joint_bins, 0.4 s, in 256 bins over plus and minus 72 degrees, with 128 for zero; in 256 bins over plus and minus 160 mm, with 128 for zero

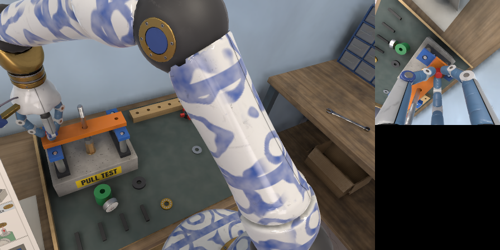R joints -25 36 8 80 -4 64 23, 521 277 970, 0 3 -100, 98 18 1, 14, tips 0 -13 146, 14 8 147, -14 8 147. Torso joints 516. Base. Camera 42 229 1453, 56 -40 -73, -47 -88 11

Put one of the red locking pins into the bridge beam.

128 127 128 127 128 130 128 48 128 121 128 133 131 128 123 131 128 128 128 128 128
